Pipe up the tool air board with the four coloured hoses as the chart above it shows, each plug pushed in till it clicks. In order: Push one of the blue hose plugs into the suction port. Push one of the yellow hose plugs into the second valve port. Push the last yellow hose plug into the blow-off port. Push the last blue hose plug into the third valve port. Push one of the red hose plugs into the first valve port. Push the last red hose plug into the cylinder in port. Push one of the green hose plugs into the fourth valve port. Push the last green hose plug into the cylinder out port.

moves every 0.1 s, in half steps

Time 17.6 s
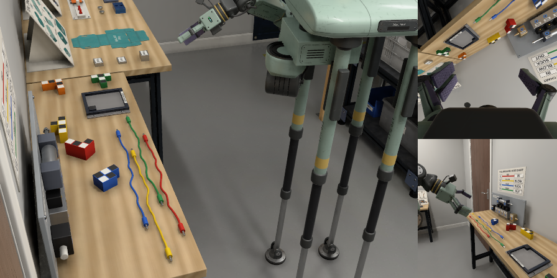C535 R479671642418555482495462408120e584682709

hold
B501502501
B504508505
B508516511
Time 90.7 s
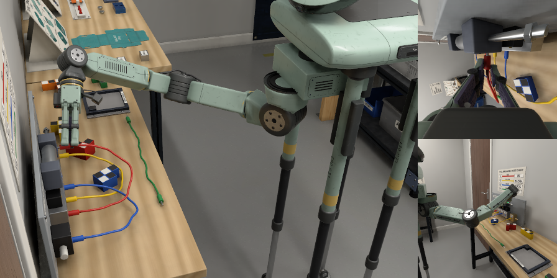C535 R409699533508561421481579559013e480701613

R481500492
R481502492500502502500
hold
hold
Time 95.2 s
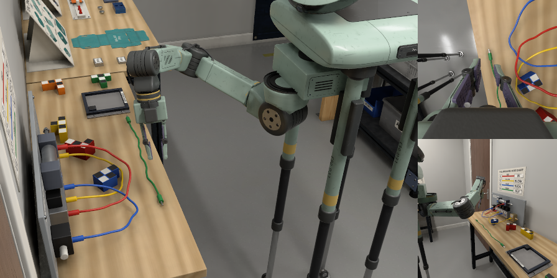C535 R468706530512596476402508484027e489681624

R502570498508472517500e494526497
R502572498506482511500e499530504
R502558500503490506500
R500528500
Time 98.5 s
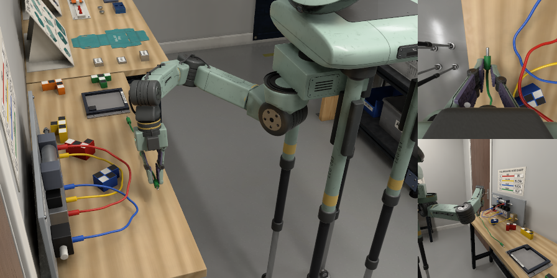C535 R466722528509597479403503475013e487688623

R487432506489530479500e504484503
R481438509489534479500e507482505
R476446515489532479500e509486509
R467452523489532481500
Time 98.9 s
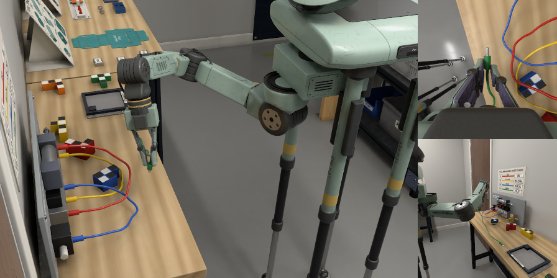C535 R462709530517594469401516497013e488684624

R462458529489532481500
R458468534491532481500
R453476539491532479500
R451486541489532479500
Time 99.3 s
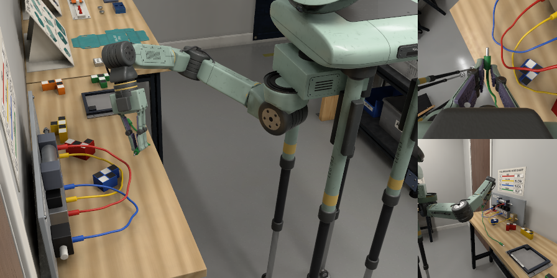C535 R453702536521589459406531517013e490685627

R449490543489534479500e512508515
R449496541491534481500e514508516
R449500539491532481500e510508511
R446506535489532481500e505514507
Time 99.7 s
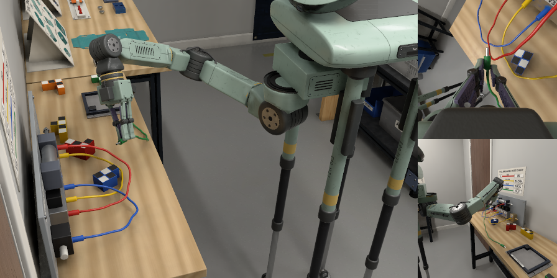C535 R443700545523582447418546536013e493687630

R444512534489532481500e505514505
R443520528491532481500
R444526522491532481500
R445530513489534481500
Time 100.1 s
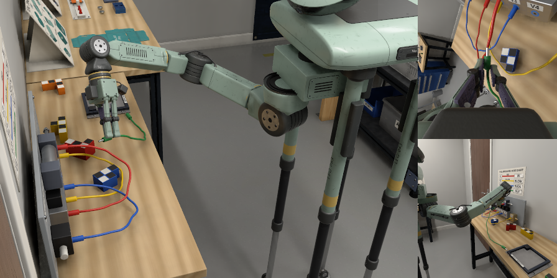C535 R433703550521576438433558547013e493691630

R449538509489534481500
R452544504489534481500
R455546498491532481500
R460548487491532481500e500530498
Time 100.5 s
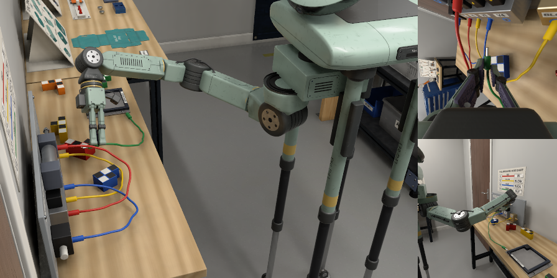C535 R421713552515567427457571557013e492698629

R467550476489532481500e504528501
R478556459490530483500e504540499
R485558446492524487500e499540494
R477546447497514492500
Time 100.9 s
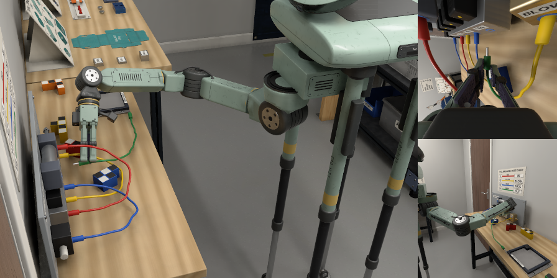C535 R416724544507561421479578558013e492705628

R469522462
R477506481
hold
hold
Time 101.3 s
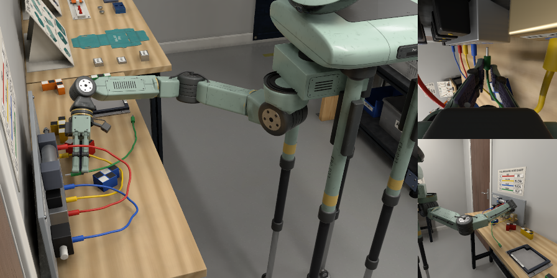C535 R412727539507561421481579559013e488706624

hold
hold
hold
hold
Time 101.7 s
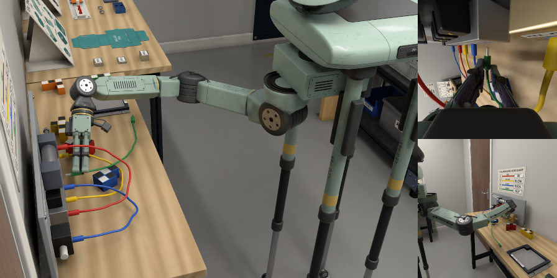C535 R412727539506561421481579559013e489706624

R496502499500502500500
R494502497
R489502495
R485500496
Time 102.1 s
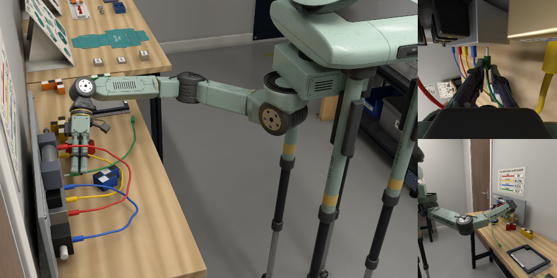C535 R411727538506561421481579559013e488706624

R483500496
R483500494
R481500494
R481500494
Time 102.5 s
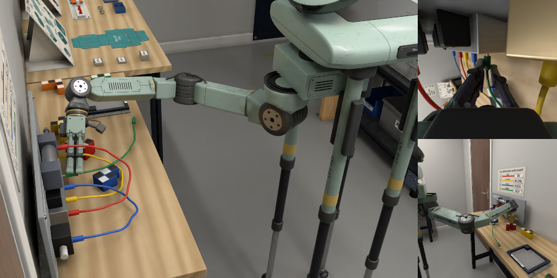C535 R407727537506561421481579559013e486706620

R481500494
R481500494
R485502494
hold
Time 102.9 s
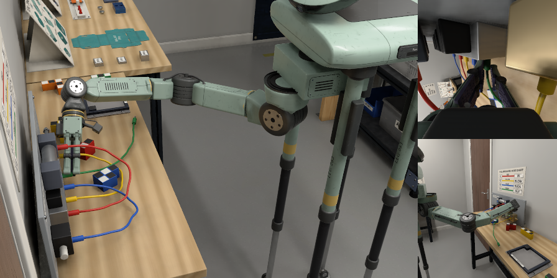C535 R406727537507561421481579559013e484705618

hold
R496500499
R500500502500502500500
R502500502
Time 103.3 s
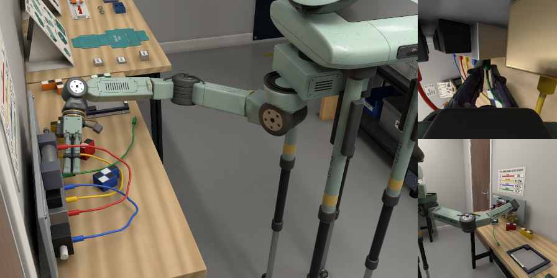C535 R406727537507561421481579559013e484705619

hold
hold
R502500500500500500514
R502500502500500500511
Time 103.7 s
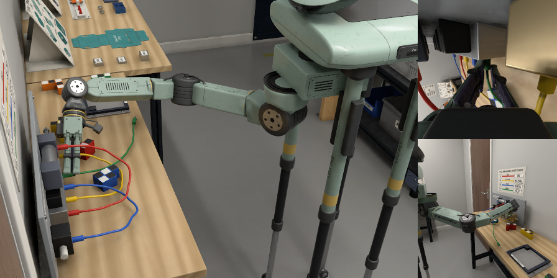C535 R406727537507561421481579559014e484705619

hold
R500500500
R501496504500500498503e500490502
R504478530500502498500e510482517
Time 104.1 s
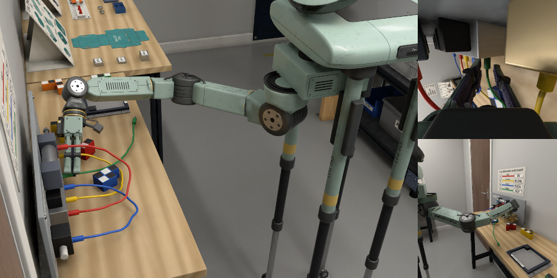C535 R406726538507561421482579559026e485705619

R510458557502506500500e521474534
R513448569507516495500
R515452565513526488500
R516464558516534486500
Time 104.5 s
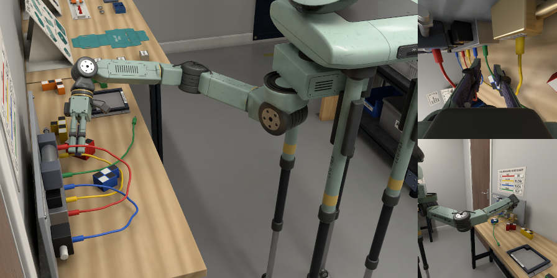C535 R409717551499565424494575565026e491698628

R517474552516534486500
R519482552516534486500e544452541
R521486554516534486500
R525492551516534486500
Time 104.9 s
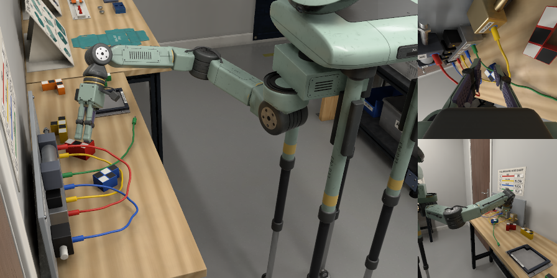C535 R412713561489574433516568572026e500689637

R527496549516532486500
R525498551516534486500
R525498551516534486500e545450522
R525498551516534486500e543446516
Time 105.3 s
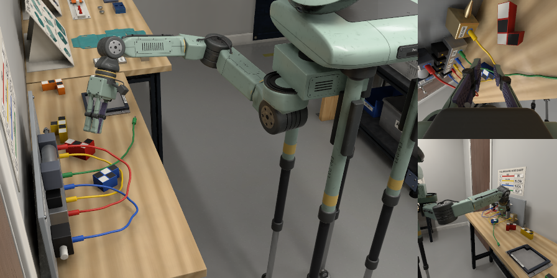C535 R418713571482582446540557572026e509680642

R525498551516534486500
R525500551516532486500
R525500551518534485500
R525498551518534485500
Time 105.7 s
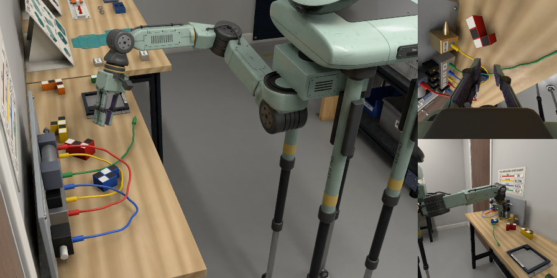C535 R423712582479590461562543566026e517670644

R525498551516534486500
R525498549516534486500e522472501
R525500549516534486500e516482502
R523500549516532486500e508496503
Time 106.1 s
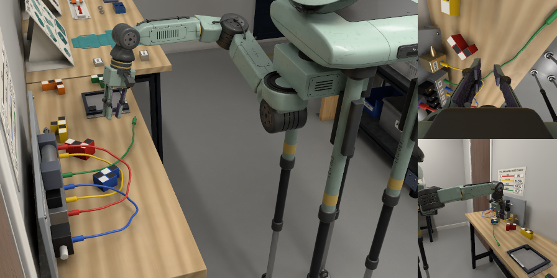C535 R428712594481596479582528550026e521664644

R523498551516534486500e506496501
R523500551518534485500e500504502
R523500551518534485500e500500500
R521502550516534486500e500496498
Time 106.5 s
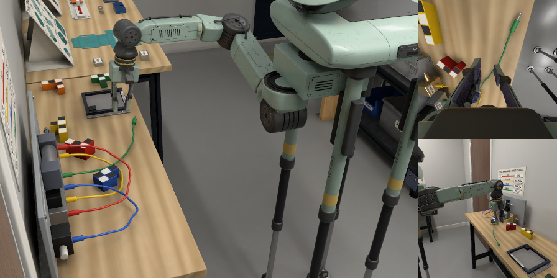C535 R433712604487599494594514531026e522664645

R521504550516534486500e498500498
R523512549516534486500e496500499
R523522551516532486500
R520542546515524490500
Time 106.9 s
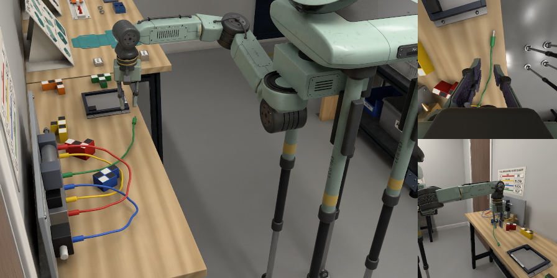C535 R438715615497600507600502509026e523664645

R514554530509516493500
R508544517
hold
hold
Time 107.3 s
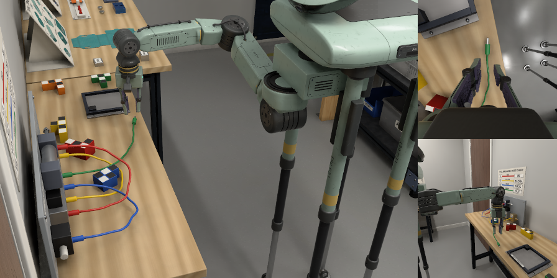C535 R439722618500599510600500504026e523666646

hold
hold
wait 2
R497528510506502501500
R497554521514504500500e496508501
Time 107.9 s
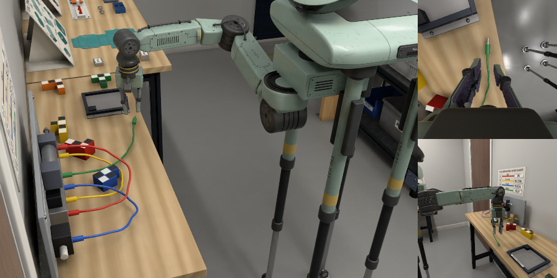C535 R439724619499599512600500503026e523666646

R499568520514504500500e494512501
R500562514512502500500
R501550510
R499538506
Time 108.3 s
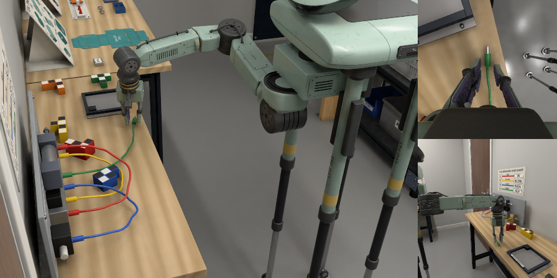C535 R439737622500598520600500502026e521670646

R501520504
hold
hold
R500504500502500500473
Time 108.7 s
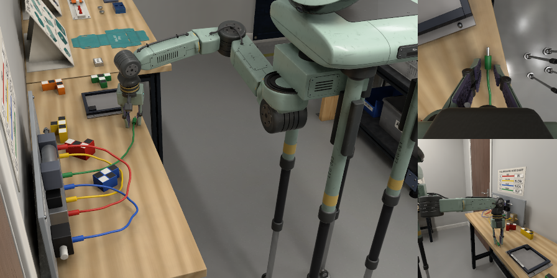C535 R439739623499598520600500502026e521671647

hold
hold
hold
hold
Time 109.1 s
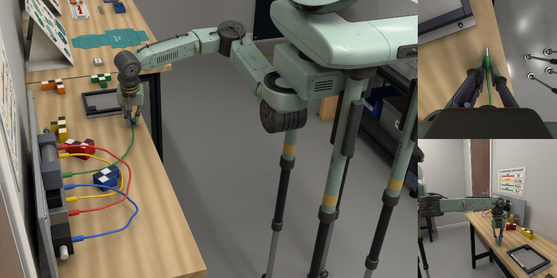C535 R438739622499598520600501502013e521671647

hold
hold
hold
R501464494498498500500
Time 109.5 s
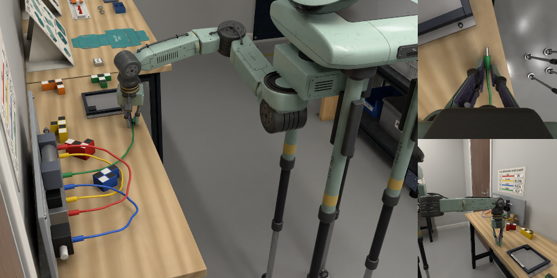C535 R438739622499598521600501502013e521671647

R500426486498496502500e507462491
R500394482495488505500e517452492
R501390480491480507500e524462497
R502394484485472508500e531476504
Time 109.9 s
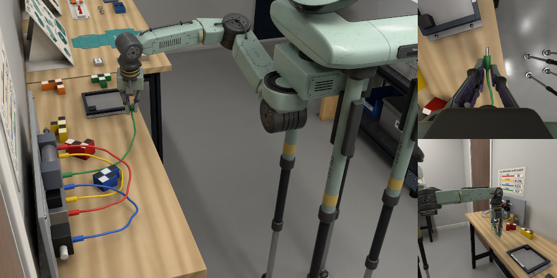C535 R439720619494598517599504510013e525663646

R504400483483468510500e531484506
R504406481483468510500e527492506
R501408478483466510500e519494504
R499414464483466510500e508498501
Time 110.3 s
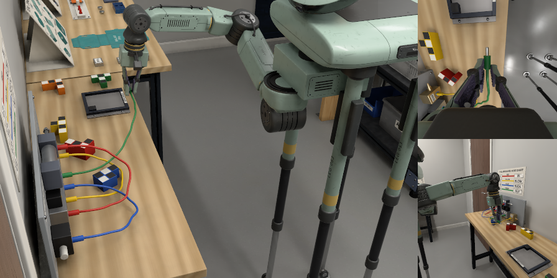C535 R439700615485599502594514531013e530661647

R497424448483466512500e496500499
R497444430483466512500e488508500
R495462420483464510500e484514500
R494482412481464511500e474524499
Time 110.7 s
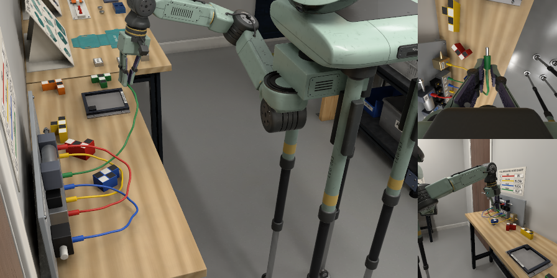C535 R439688602478597486582526551013e528662647

R494494408481466511500e470530500
R491500406481466511500e470534500
R493500406482466513500
R491502406482466513500
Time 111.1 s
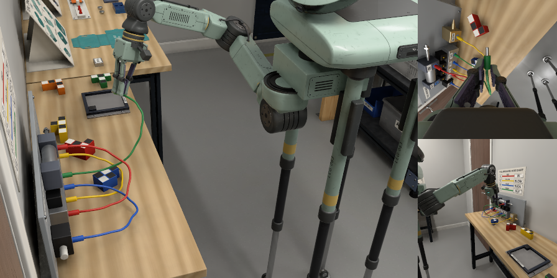C535 R438687585476593471568537564013e522668646

R491502406482466513500
R491502406483466510500e454536486
R492502408483466510500e453532482
R492502408482466513500e451536478
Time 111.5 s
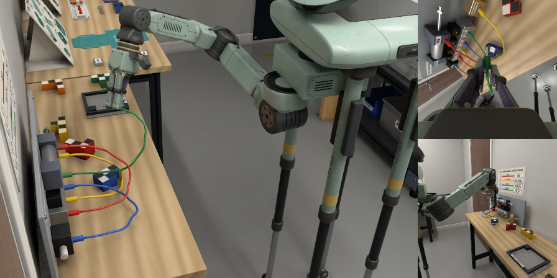C535 R436687564479585452545552573013e512675643

R491502406482466513500e448540475
R491502406482466513500e445540469
R489500407483466510500e445534463
R489502407483466512500e444536459
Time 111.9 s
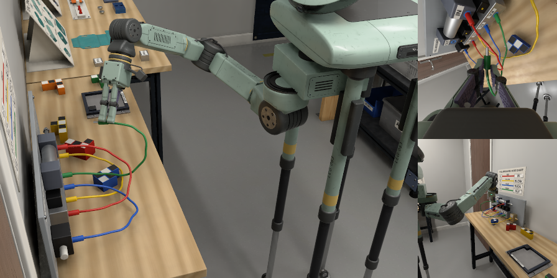C535 R434688544486577438521564574013e501683637

R489502407482466513500e446538457
R491502406482466513500e447538453
R491502406483468510500e446532445
R489506403483468510500e445532437
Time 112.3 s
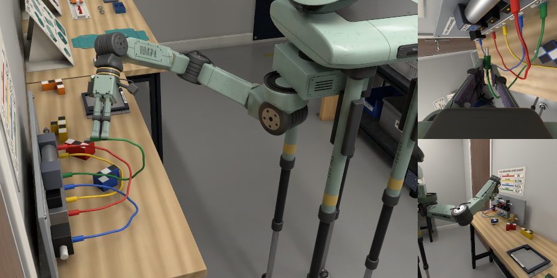C535 R432688525497568427498573568013e489690626

R487510401483470510500e447534433
R483538416487478510500e460542443
R475562435491484507500e472544455
R466556458
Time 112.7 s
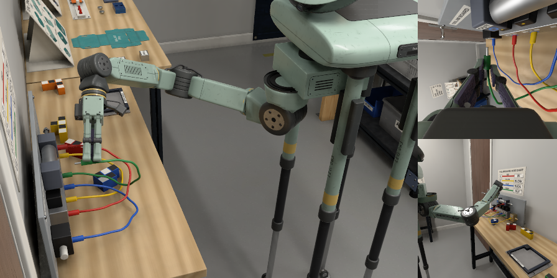C535 R429695507507561421482578559013e480698614

R459532479
R473510492
R490504497
hold
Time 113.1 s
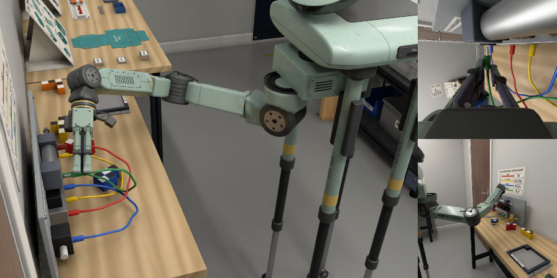C535 R423699504507561421481579559013e478699610

hold
hold
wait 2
R496500501500496498500
R492500499501494496500
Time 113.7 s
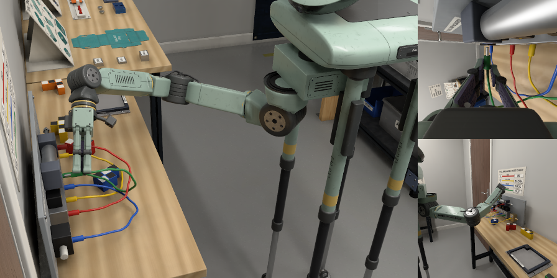C535 R423699504508561421481579559013e478699609

R487500496501496496500
R487500494
R485500494
R483500494
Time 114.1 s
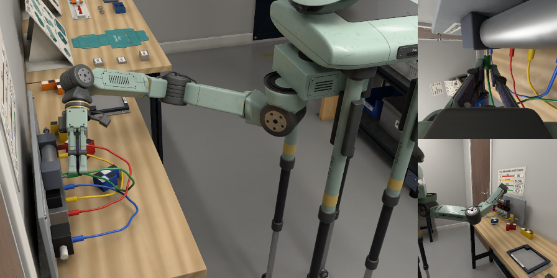C535 R421699503510561422481579559013e476698606

R481500494
R481500494
R481500494
R479502493
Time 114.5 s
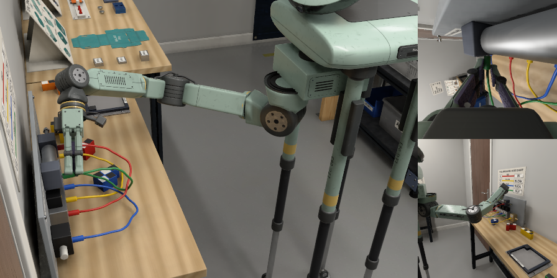C535 R418699502512561422481579559013e475698603

hold
hold
hold
R496500501498502500500
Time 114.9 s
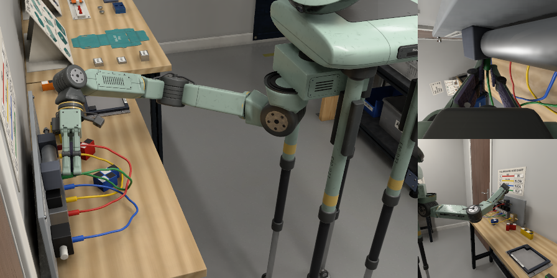C535 R417699502512561422481579559013e474697602

R500500502500500500500
R502500502
hold
hold
R502500502500500500515
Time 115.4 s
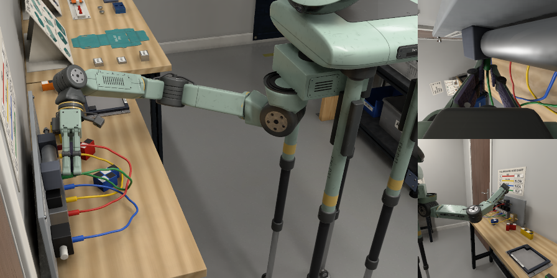C535 R417699502512561422481579559013e474698602

R502500502500500498511
hold
R500500500500500500500
hold
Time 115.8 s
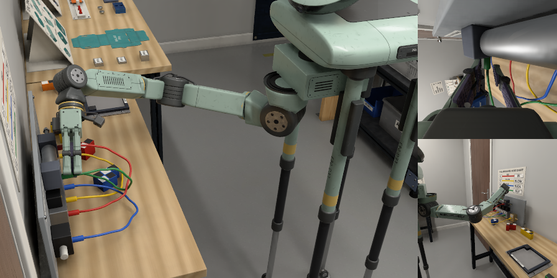C535 R417699502512561422481579559024e475698602

hold
R504488512500500502500e503490510
R512466533501498508500e512478529
R521452540504496518503
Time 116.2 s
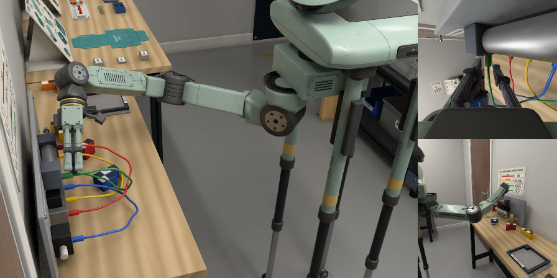C535 R418696505511562422479578559024e476696605

R528458527508496527500
R530468510509496535505
R533476508509494539500
R536480511507494539503
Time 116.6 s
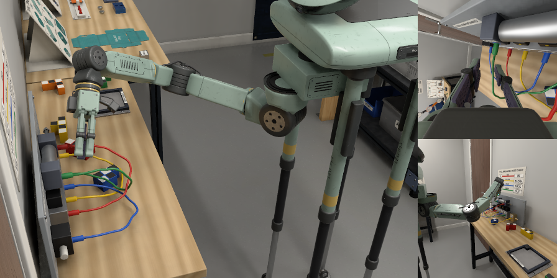C535 R425689509498567426460567562030e480691613

R538484511507494537500e526490541
R540490511509494539504e528486541
R542492511509494539500e530486540
R542496511509494537504
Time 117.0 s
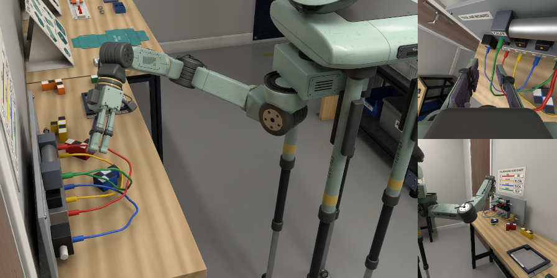C535 R433687511482569430441550564036e485689621

R542496511509494537500
R540498511509494539500
R540498513507494539500
R540498513507494537500
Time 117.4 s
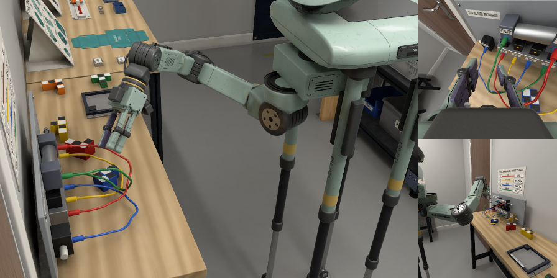C535 R440686513467566433429530564040e492689629

R542498513509494537500e533498532
R542498511509494535500e532496530
R544498512508494529500e532498530
R536498511505496520500
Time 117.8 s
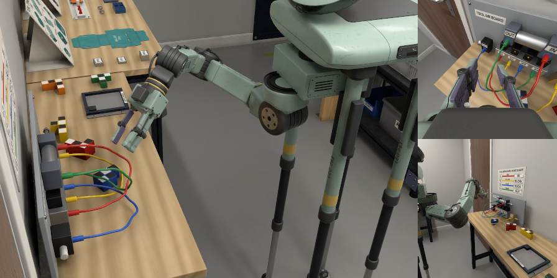C535 R450686516452559435421504561040e498689635

hold
hold
hold
R500500500500500500500
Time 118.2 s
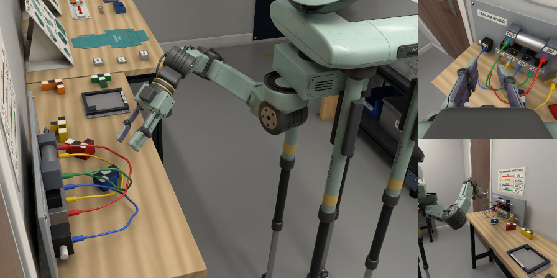C535 R452685517450557435421501561040e500689637

hold
hold
hold
hold
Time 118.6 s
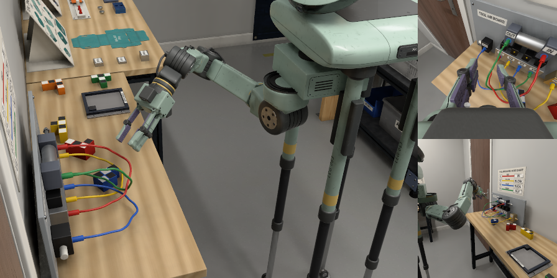C535 R452685517450557435421500561040e500689637

hold
hold
hold
hold
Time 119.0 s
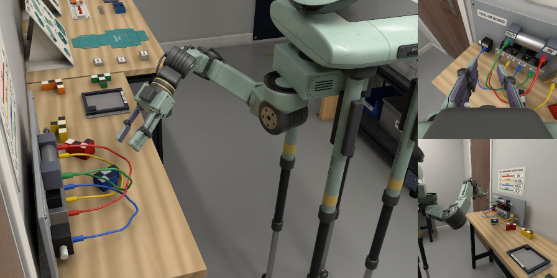C535 R452685517450557435421500561040e500689637

done
